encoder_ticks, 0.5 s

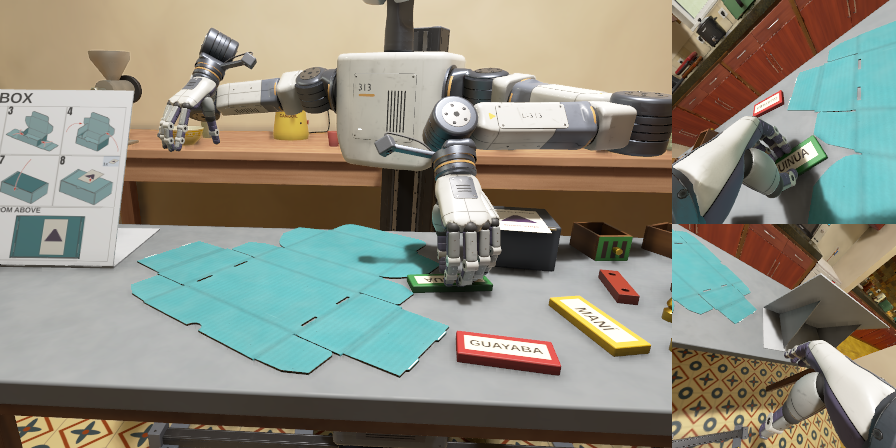R joints 57 76 -33 134 -108 90 -129, 438 -302 154, 0 0 -100, 100 0 0, 96, tips 15 -12 123, 21 106 124, 4 106 125, -13 107 122, -28 104 102. L joints 79 59 -84 116 47 -89 90, 549 297 25, 0 0 -100, -84 -55 0, 25, tips 15 -26 124, 21 -65 125, 4 -67 125, -12 -62 122, -28 -64 109. Torso joints 578. Base. Camera 1151 444 287, -83 -46 -31, -49 87 1
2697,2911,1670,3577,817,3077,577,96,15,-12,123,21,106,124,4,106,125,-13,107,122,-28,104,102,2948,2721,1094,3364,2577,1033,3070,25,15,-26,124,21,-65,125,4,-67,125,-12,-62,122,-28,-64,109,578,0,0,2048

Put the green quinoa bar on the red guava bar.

2698,2911,1669,3577,817,3078,577,96,15,-12,123,21,106,124,4,106,125,-13,107,122,-28,104,102,2976,2726,1133,3228,2631,1126,2872,10,16,-37,122,21,-61,124,4,-64,124,-12,-62,122,-28,-65,109,578,0,0,2048
